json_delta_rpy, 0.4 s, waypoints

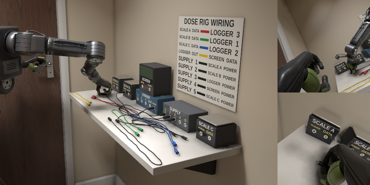R 541 -384 -3, 20 10 -97, 65 -76 6, 3, tips 18 33 107, 18 60 108, 6 43 74, -10 40 66, -21 39 60. L 409 -64 168, 40 -71 -59, -42 43 -80, 9, tips 18 -30 106, 17 -65 108, 6 -43 74, -10 -40 66, -22 -39 60. Base. Camera -1178 -1131 504, 93 28 -25, 29 -96 1

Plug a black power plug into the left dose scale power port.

{"right": {"position": {"x": 0.6, "y": -0.6, "z": 1.1}, "rotation": {"roll": -0.1, "pitch": 0.0, "yaw": 0.0}, "grip": 0.01, "thumb": {"thumb_x": 0.9, "thumb_y": 7.8, "thumb_z": -4.9}, "index": {"index_x": 1.9, "index_y": -11.6, "index_z": -5.5}, "middle": {"middle_x": 0.0, "middle_y": 0.0, "middle_z": -1.4}, "ring": {"ring_x": 0.0, "ring_y": 0.5, "ring_z": -1.0}, "little": {"little_x": 0.1, "little_y": 0.0, "little_z": -1.0}}, "left": {"position": {"x": -0.2, "y": 0.2, "z": 0.1}, "rotation": {"roll": 0.0, "pitch": -0.1, "yaw": 0.0}, "grip": 0.09, "thumb": {"thumb_x": 0.0, "thumb_y": -0.1, "thumb_z": -0.3}, "index": {"index_x": -0.2, "index_y": 0.0, "index_z": -0.8}, "middle": {"middle_x": -0.1, "middle_y": 0.0, "middle_z": -0.3}, "ring": {"ring_x": -0.1, "ring_y": -0.4, "ring_z": -0.2}, "little": {"little_x": 0.2, "little_y": -0.1, "little_z": 0.0}}}
